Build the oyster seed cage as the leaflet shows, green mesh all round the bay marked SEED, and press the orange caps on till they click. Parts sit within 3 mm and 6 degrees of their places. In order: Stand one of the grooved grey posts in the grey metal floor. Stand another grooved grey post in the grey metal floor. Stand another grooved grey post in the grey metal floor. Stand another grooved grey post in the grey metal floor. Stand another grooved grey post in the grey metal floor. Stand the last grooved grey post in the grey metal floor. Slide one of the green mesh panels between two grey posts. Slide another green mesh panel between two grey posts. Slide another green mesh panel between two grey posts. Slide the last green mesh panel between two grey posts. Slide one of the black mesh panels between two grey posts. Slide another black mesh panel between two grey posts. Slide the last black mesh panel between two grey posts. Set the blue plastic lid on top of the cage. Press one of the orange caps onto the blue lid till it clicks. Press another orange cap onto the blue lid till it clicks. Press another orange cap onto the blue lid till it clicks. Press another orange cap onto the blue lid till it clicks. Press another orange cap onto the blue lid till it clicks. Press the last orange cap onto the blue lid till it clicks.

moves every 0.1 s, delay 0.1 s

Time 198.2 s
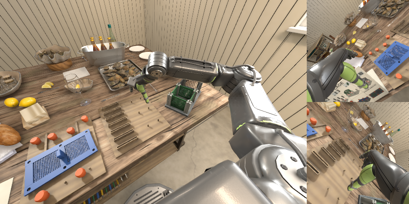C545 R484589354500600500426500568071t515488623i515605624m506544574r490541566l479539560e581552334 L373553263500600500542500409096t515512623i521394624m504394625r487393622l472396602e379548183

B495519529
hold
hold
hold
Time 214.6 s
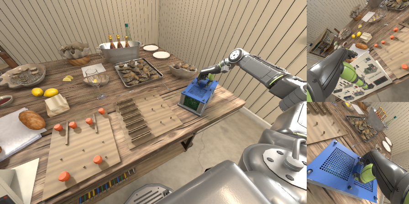C545 R579600394499600500425499566015t514527624i515569625m506545563r490543556l478541551e613554308 L374553264500600500542500409096t515512623i521394624m504394625r487393622l472396602e378548180

R500491500t501489500i500509500m500499504r500499504l500500502
R500487500m500500506l500499503
R499481500t500494500i499503500m500500506r500498507l501498506
R499475499m500500506
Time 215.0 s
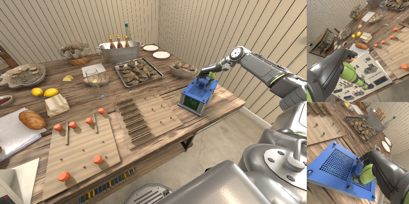C545 R579596394499600500425499566028t515518624i516577625m506544566r490542558l478541552e613553308 L374553264500600500542500409096t515512623i521394624m504394625r487393622l472396602e378548180

R500476500t500501500m500499505r500500504l500500503
R500483500m500499504r500500502l500500502
R499490500r500500502l500500502
Rl501499502
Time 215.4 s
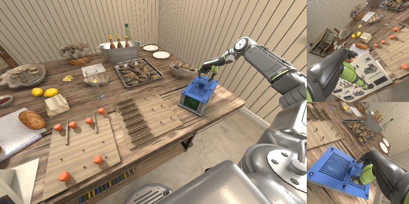C545 R578587394499600500425499566028t515517624i515577625m506543573r490541564l478540557e612552309 L374553264500600500542500409096t515512623i521394624m504394625r487393622l472396602e378548180

Rr500500502
Rr500499501
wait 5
Ri500501500m500500501
Rt500495501i501507501m499501508
Rt500485501i504515501m498510530
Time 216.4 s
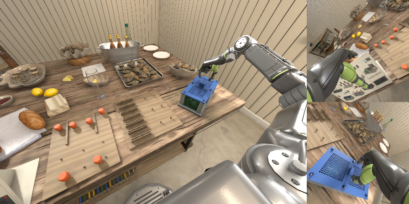C545 R578587394499600500425499566028t515517624i515577625m506543574r490540566l479539559e612552309 L374553264500600500542500409096t515512623i521394624m504394625r487393622l472396602e378548180

Rt500476500i506523500m499538547
Rt500476498i506522498m500560541
Ri505514498m501547523
Ri503506498m502528503
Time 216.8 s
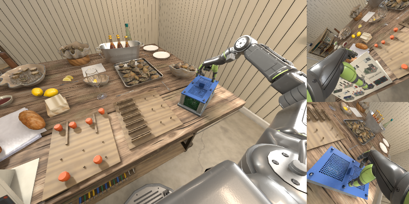C545 R578587394499600500425499566077t515495625i521600626m504575621r490540566l479539559e612552309 L374553264500600500542500409096t515512623i521394624m504394625r487393622l472396602e378548180

Rm501512499
hold
R496500499i500502499m500503500
R488500497500501500500
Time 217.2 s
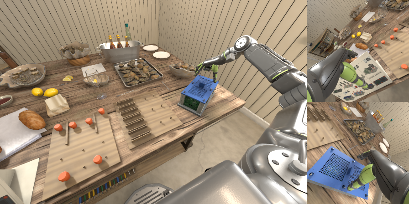C545 R578587394499600500425499566096t515488623i523602626m506605625r490540566l479539559e612552309 L374553264500600500542500409096t515512623i521394624m504394625r487393622l472396602e378548180

R477499495500502500500t500501501i500502500m500498501
R464499492500503500500t500507502i501500500m500496501r500500499l500500499
R454499490500503500500t500502501i501501500m500498501r500500501l500500501
R449499489500503500500t500513503i500494501m500492500r500500499l500500499
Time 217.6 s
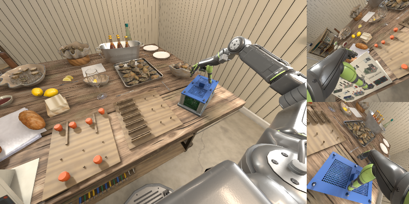C545 R569587392499600499427500568096t515489623i523602626m506604626r490540566l479539559e612552309 L374553264500600500542500409096t515512623i521394624m504394625r487393622l472396602e378548180

R447499489501504500500t500502500i500498500m500501499r500500501l500500501
R447499488501504500500t500509502i500497501m500497500r500500499l500500499e490499513
R447499488500504500500t500496499i500506498m500498500r500500501l500500501
R447498489500504501500t500499499i500504498m500496500
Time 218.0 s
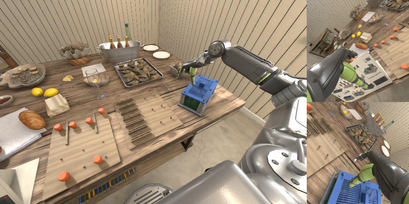C545 R546587387500600500431500572086t515497625i523595627m506601625r490540566l478539559e609553313 L374553264500600500542500409096t515512623i521394624m504394625r487393622l472396602e379548180

R448499489500503501500i500503498m500496499
R448499488500503500500t500501499m500497500
R448499488500504500500t500503500i501497498m500496500
R447499488500504500500t500501500i500500499m500499500l501500500
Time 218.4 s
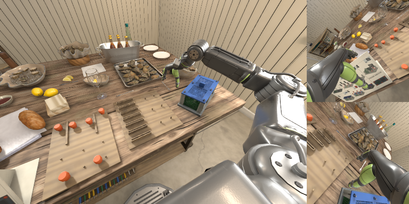C545 R523587382500600500435500576084t515496624i523596627m506596625r490540566l478539560e600554322 L374553264500600500542500409096t515512623i521394624m504394625r487393622l472396602e379548180

R448499488500504500500t500509501i500503499m500495500r500500498l501501499e466497522
R448499488501504500500t500504500i500500499m500497500r500500499l501500500e462496521
R448499488501504500500i500493499m500495500r500501500
R448500488500503500500t500501499r500500501
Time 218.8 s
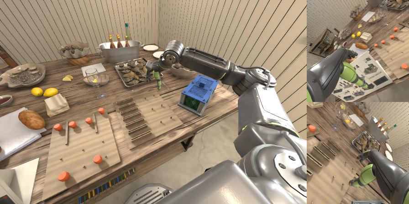C545 R500587377500600500439500580076t515503625i523597626m506592625r490540565l479539559e585553332 L374553264500600500542500409096t515512623i521394624m504394625r487393622l472396602e379548180

R449500489500503500500t500502499i500498499m500496500
R449499488500504500500t500504500i500497500
R449499488500504501500t500505500i500495500m500496500
R449499488501503501500t500508500i500495500r500500499l500500499e452495505
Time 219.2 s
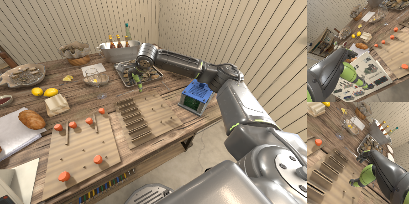C545 R477588371501600499444501583069t515505624i523590625m506588625r490540566l479539560e564554338 L374553264500600500542500409096t515512623i521394624m504394625r487393622l472396602e379548180

R449499488501503500500t500502500i500498500r500501500l500501500
R449498487501504500500t500506500i500497500m500496500r500500499
R450500487500504500500t501514499i500492500m500491499r500500497l500500498
R451501488500503500500t500502500i500499500m500499500r500499500l500499500
